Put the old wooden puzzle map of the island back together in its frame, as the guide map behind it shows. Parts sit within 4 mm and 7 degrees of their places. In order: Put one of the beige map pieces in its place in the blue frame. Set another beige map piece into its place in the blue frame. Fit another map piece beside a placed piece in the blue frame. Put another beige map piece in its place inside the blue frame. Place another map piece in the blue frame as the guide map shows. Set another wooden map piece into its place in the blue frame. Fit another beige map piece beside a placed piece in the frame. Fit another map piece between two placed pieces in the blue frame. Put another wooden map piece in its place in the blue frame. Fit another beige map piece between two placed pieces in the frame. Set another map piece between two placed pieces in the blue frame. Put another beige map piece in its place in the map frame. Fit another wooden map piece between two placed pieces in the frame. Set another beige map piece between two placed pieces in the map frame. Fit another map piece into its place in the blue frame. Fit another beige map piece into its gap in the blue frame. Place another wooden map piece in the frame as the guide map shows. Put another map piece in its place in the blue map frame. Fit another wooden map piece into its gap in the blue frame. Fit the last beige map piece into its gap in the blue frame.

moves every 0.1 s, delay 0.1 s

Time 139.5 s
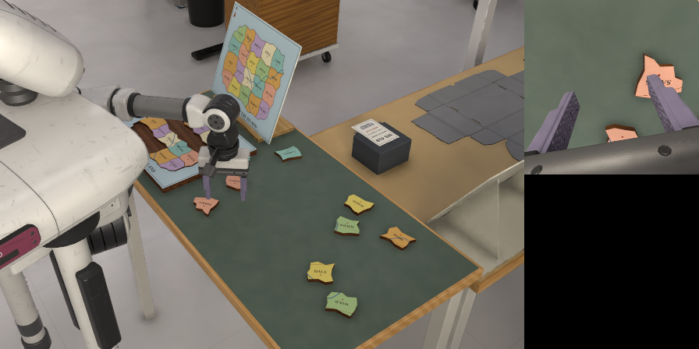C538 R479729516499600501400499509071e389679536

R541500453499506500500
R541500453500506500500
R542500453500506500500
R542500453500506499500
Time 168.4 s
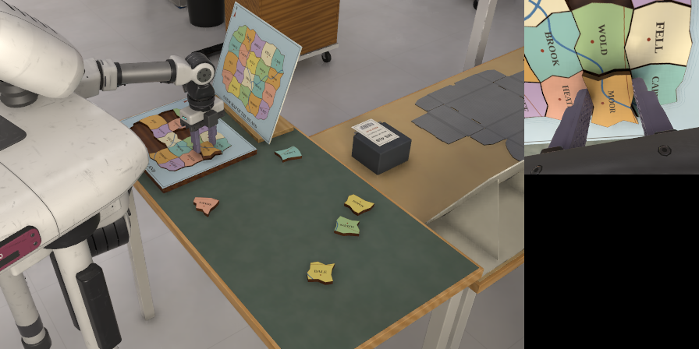C538 R459735577499600499572501569042e384663530

R500504501
R500503500
hold
hold
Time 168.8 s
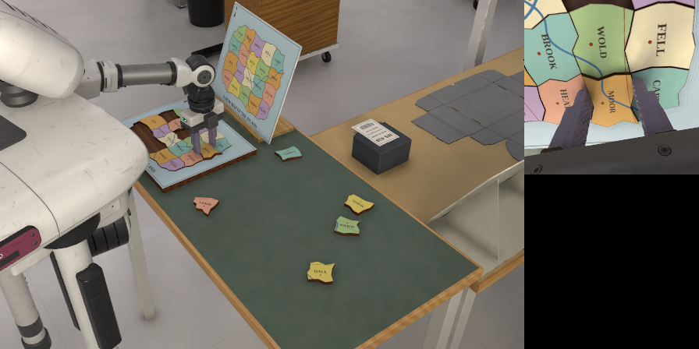C538 R459737577499600499572501569042e384664531

R500500500
hold
hold
R500500500500500500510
R500500500500500500507
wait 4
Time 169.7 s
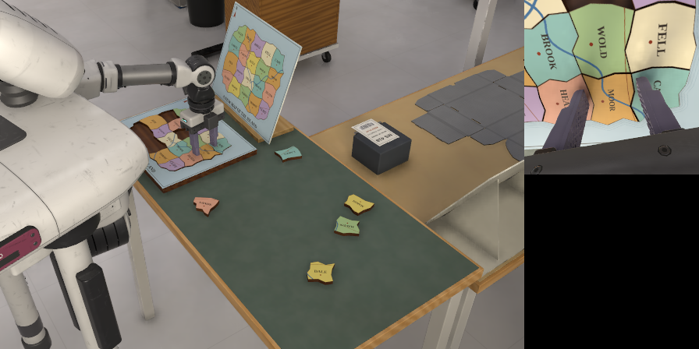C538 R459737577499600499572501569052e384664530

hold
hold
R500497500
R500493500
R501488498500501500500
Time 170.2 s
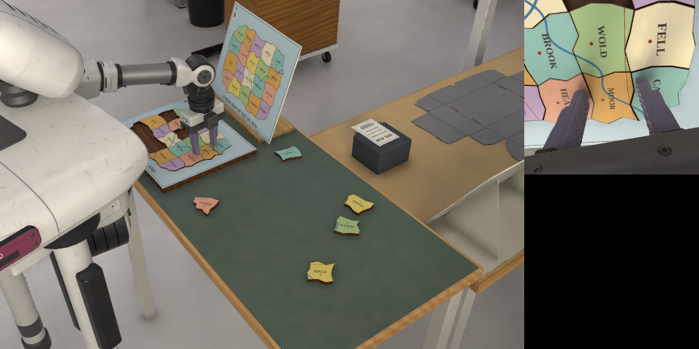C538 R459736577499600499572501569049e384664530

R503485494500503500500
R509485485500508500500
R516488475500514500518
R524494464500521500500
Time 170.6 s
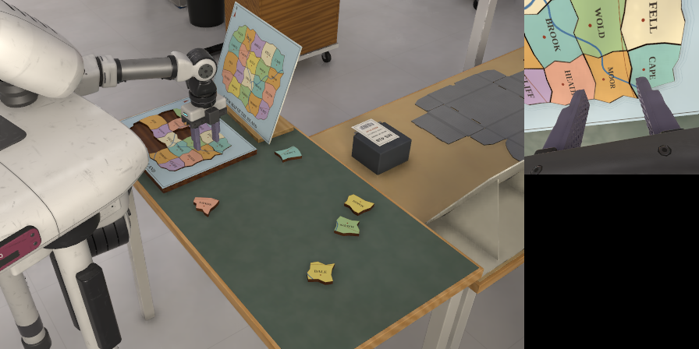C538 R462730572499600499578501563049e384661529

R530498455500526500500
R534500449500529500500
R535500446500531500500
R536500445500531500500e522503510
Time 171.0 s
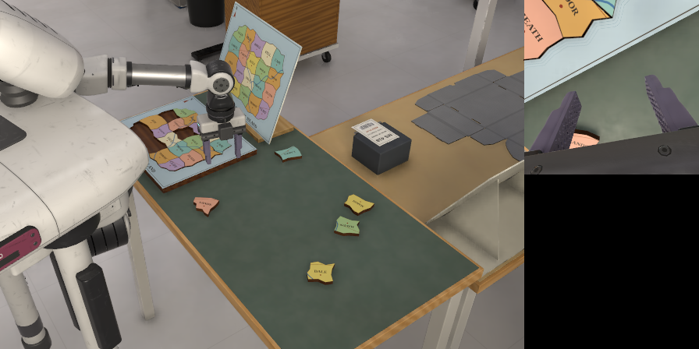C538 R475729553499600500596501528067e388658530

R535500446500531500500
R535500446499531500500
R535500446499531500500
R536500445499531500500
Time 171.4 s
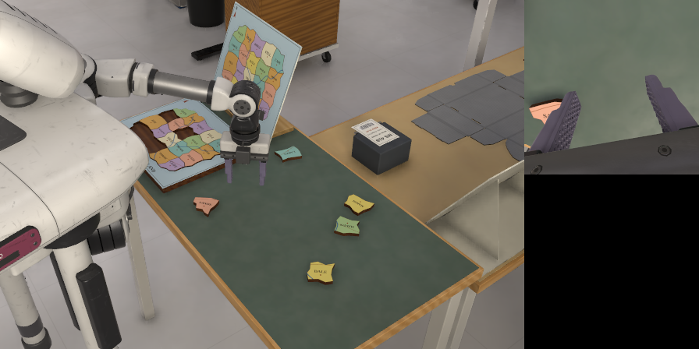C538 R489729530499600500598501482067e399659535

R536500445500531500500
R535500446500531500500
R535500446499531500500
R535500446499531499500
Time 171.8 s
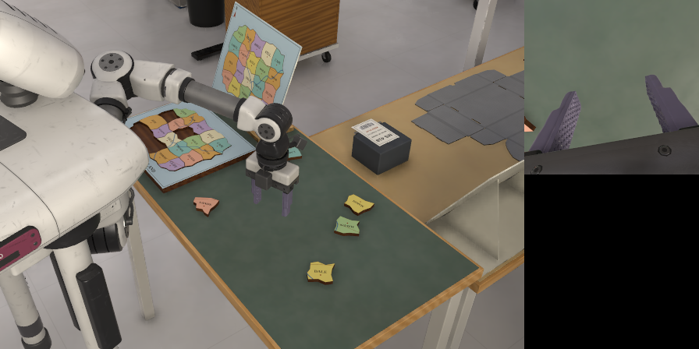C538 R505729507498600501580502440067e419659538

R536501446499531499500
R535503447500530500500e560510492
R533506449500529500500e558511488
R529510456500525499500
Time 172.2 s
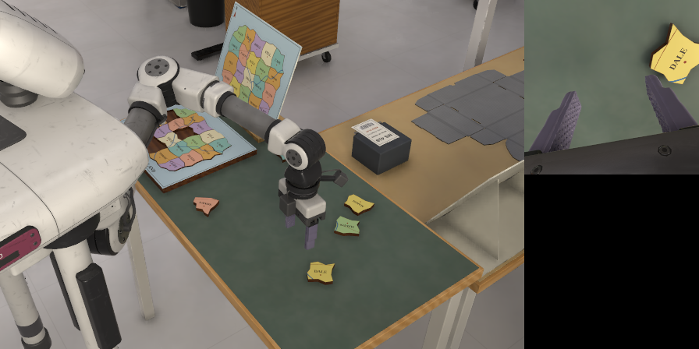C538 R520730484499600501546502411067e444662536

R523512465499520499500
R515512477499514500500
R509512487500508500500
R504510494
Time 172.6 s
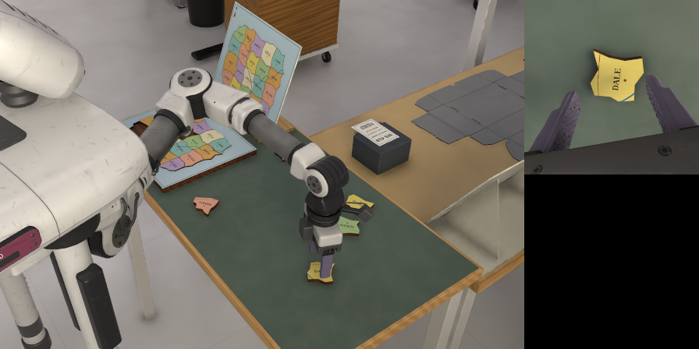C538 R528735471499600501520501402067e462666530

R501506498
R499503500
hold
R500500501
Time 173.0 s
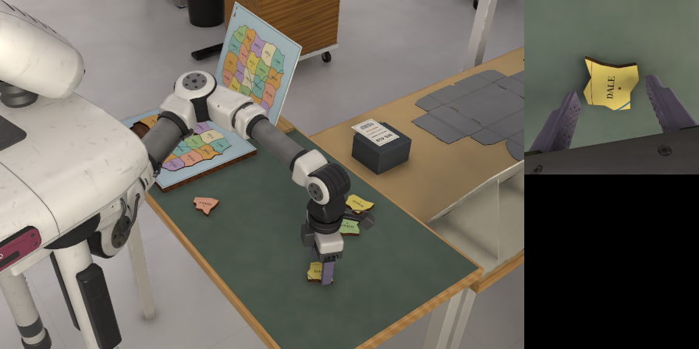C538 R529738470499600501519501402067e464667529

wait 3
R500501500
hold
R501503500500499500500
R501504500
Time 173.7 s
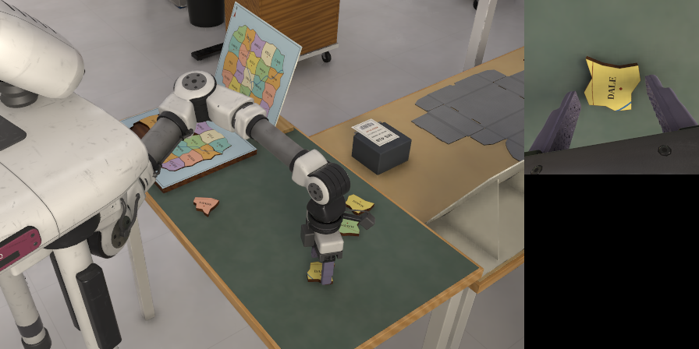C538 R529738470499600501519501402067e464667530

R500504500
R500504500
R500504500
R500504500
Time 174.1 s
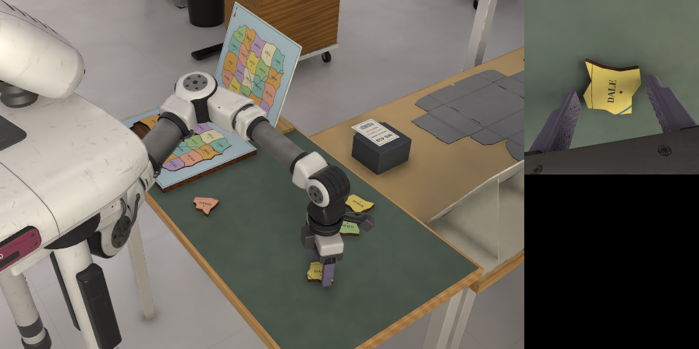C538 R529739470499600501520501402067e464668530

hold
hold
R500500500500500500482
hold
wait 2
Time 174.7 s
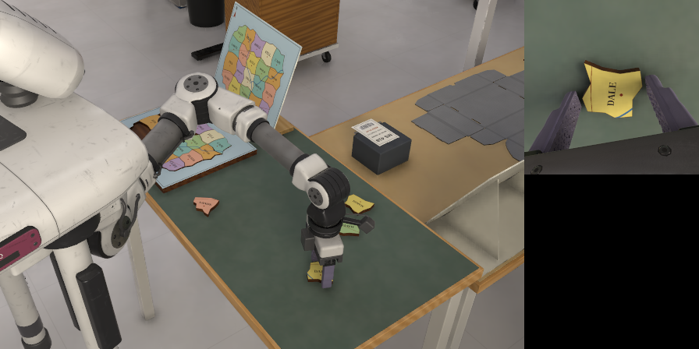C538 R529740470499600501520501402067e464668530

hold
hold
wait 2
R500496500
R499491501
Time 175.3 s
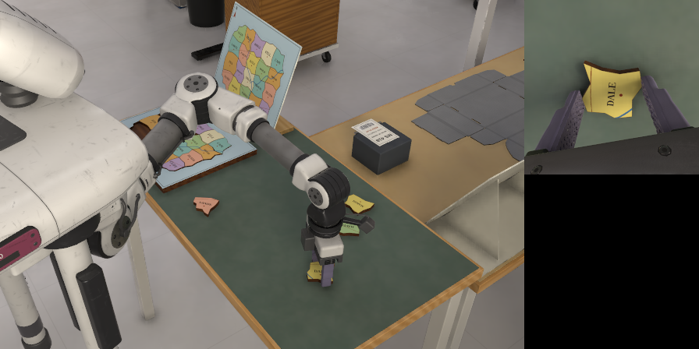C538 R529740470499600501520501402059e464668530

R498484502500501500500
R497479505
R491478513500503500500
R484480523500505500500
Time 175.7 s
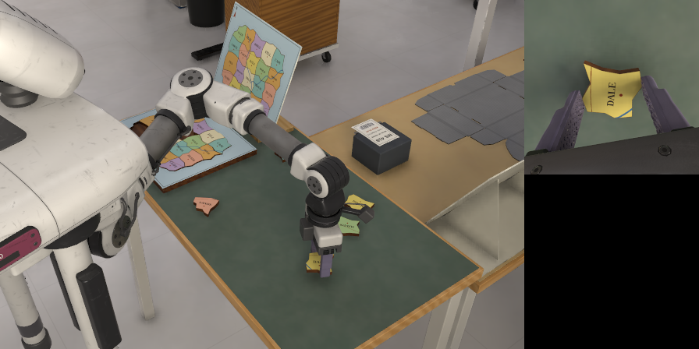C538 R528733472500600501519501402059e462665530

R477485535500506500500
R471490544500508500500
R467495549500509501500
R466499551500510501500
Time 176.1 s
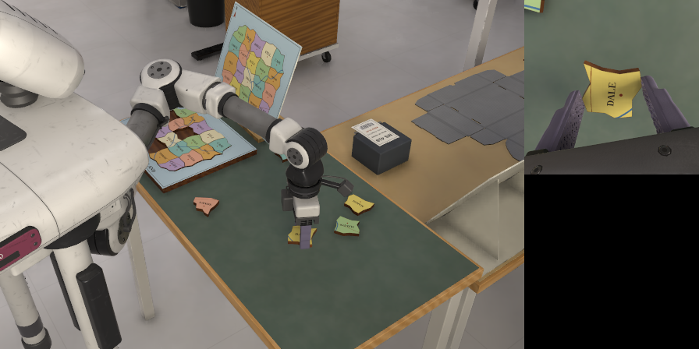C538 R517727487500600501508501400059e446663536

R466500552500510500500
R465501552500510500500e444513506
R465500551500510500500
R465500551500510501500
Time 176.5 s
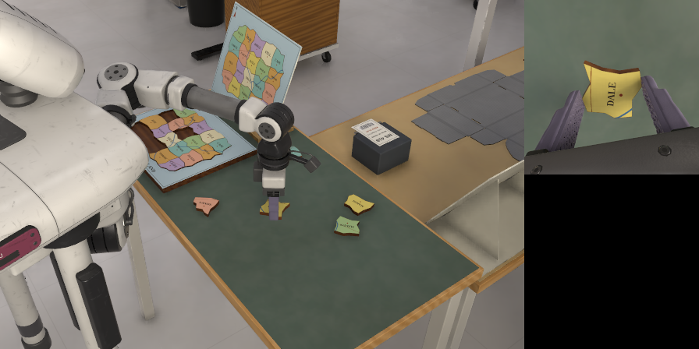C538 R503727509500600500494500400059e421667540

R465500552501510501500
R466500552501510500500
R466500552500510500500
R465500552500510500500
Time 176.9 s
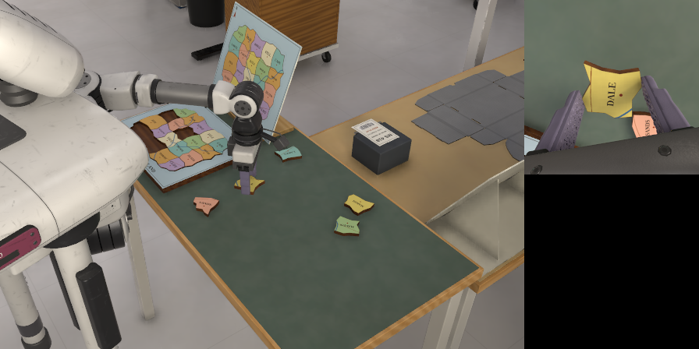C538 R488727531500600500479500402059e400671538

R465501552501510500500
R465500552501510500500
R466500552501510501500
R466500551500510501500
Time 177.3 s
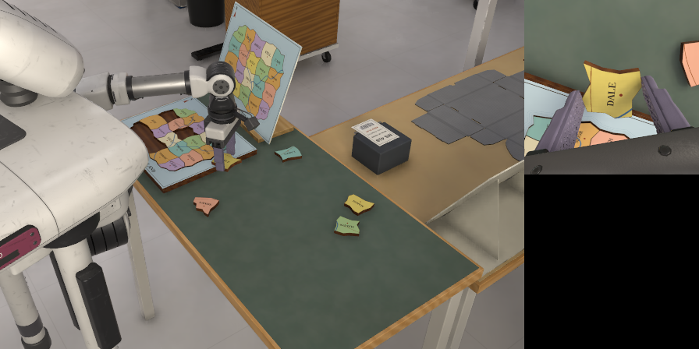C538 R473727553500600500465500406059e386675534

R465500551500510500500
R465500552501510500500
R465500552501510500500
R467500550501510501500
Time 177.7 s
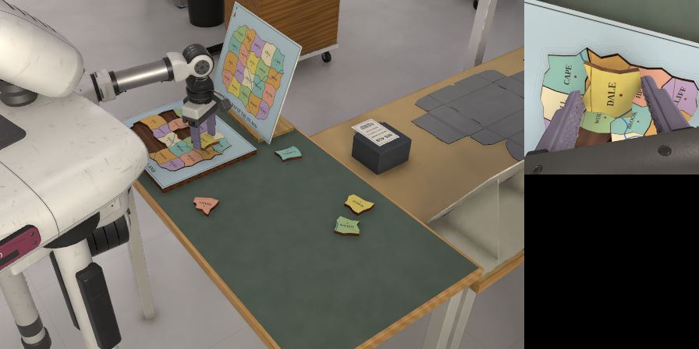C538 R458728575500600500452500412059e380677532

R470500545501509501500
R475500539501508500500
R482502528501505500500
R489505518501503500500
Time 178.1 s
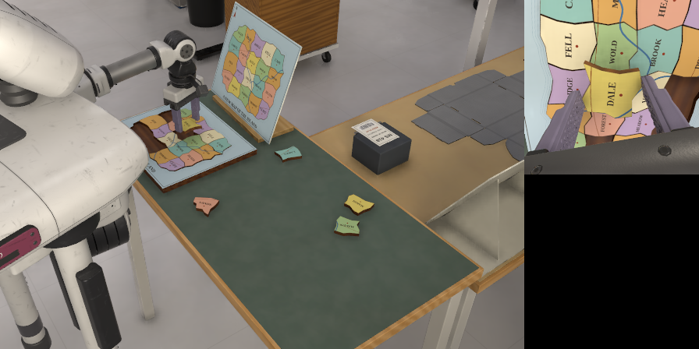C538 R445728593500600500441500419059e381678532

R495508508
R498510503500501500500
R500512500
R501512500
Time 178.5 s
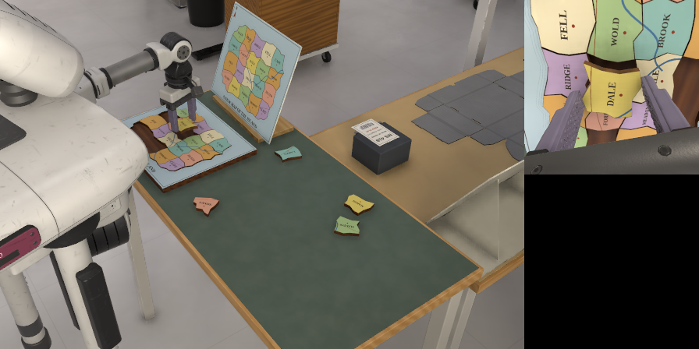C538 R443731597500600500439500420059e381679532

R500509500
R500506500
hold
hold
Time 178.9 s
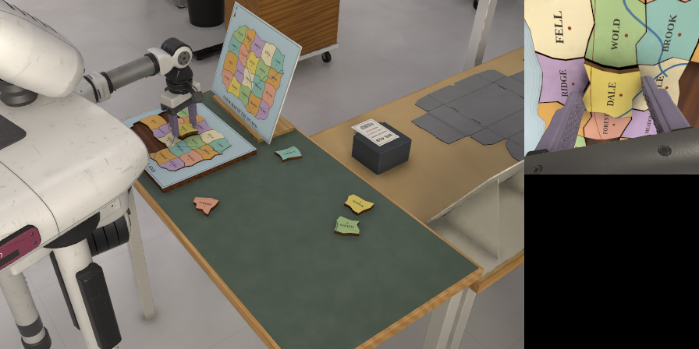C538 R443735597500600500439500420059e381681532

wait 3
R500501500
R500502500500499500500
R500504500
R500505500
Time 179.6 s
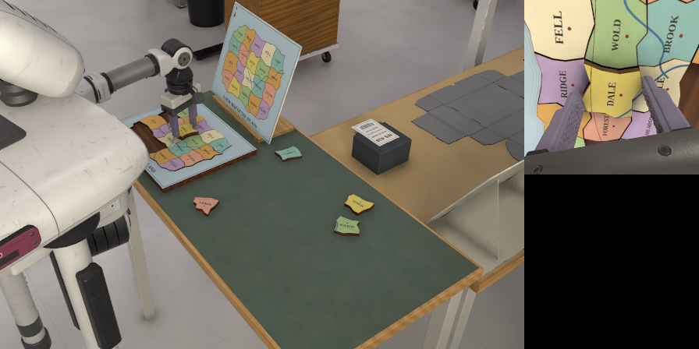C538 R443736597500600500440500420059e381681532

R500505500e500505500
R500503500e501505501
hold
hold
